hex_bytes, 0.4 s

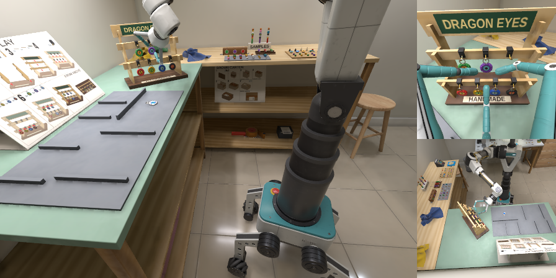R -276 167 1002, -44 42 79, 85 47 22, 41, tips 0 -27 167, 23 14 167, -23 13 167. Base. Camera 1143, -3 58 82, 100 5 0

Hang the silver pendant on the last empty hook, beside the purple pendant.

56680E6196A85975F5BBF8007DC7FF8238157FF7D481F7FE800800800
